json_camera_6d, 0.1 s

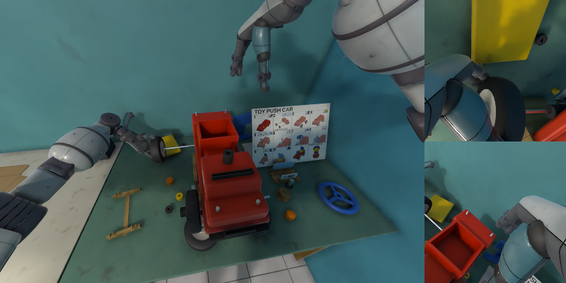R 102 -183 401, 0 75 66, -40 -60 69, 119, tips 21 -14 152, 30 130 154, 6 130 155. L -271 32 700, 92 20 -33, -8 -74 -66, 119, tips 24 11 152, 29 -135 150, 5 -135 154. Base. Head -9 41. Camera 1411, 0 -75 -66
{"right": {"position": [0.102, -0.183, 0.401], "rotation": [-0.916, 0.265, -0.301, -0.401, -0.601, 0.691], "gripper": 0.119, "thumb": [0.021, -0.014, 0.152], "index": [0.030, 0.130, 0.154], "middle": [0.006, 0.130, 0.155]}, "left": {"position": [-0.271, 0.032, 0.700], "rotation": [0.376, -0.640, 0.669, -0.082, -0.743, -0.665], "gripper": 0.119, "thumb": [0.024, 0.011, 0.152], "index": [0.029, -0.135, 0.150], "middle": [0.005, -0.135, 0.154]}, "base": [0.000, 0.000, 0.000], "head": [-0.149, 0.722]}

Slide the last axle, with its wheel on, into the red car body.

{"right": {"position": [0.103, -0.182, 0.400], "rotation": [-0.916, 0.265, -0.301, -0.401, -0.602, 0.691], "gripper": 0.119, "thumb": [0.021, -0.014, 0.152], "index": [0.030, 0.130, 0.154], "middle": [0.006, 0.130, 0.155]}, "left": {"position": [-0.235, 0.026, 0.703], "rotation": [0.366, -0.663, 0.653, -0.134, -0.732, -0.668], "gripper": 0.110, "thumb": [0.018, -0.011, 0.154], "index": [0.027, -0.108, 0.156], "middle": [0.009, -0.110, 0.156]}, "base": [0.000, 0.000, 0.000], "head": [-0.152, 0.720]}
